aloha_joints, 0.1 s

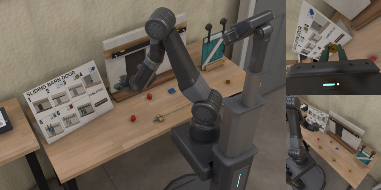R joints -41 37 118 12 -28 -127, 489 257 212, 67 44 -60, -16 -70 -69, 25. Torso joints 485. Base. Camera -846 713 1430, 68 -30 -67, -44 -90 -4
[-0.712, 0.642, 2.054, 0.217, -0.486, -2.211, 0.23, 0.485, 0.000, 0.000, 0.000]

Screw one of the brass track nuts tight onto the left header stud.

[-0.671, 0.649, 2.048, 0.349, -0.730, -2.427, 0.18, 0.485, 0.000, 0.000, 0.000]
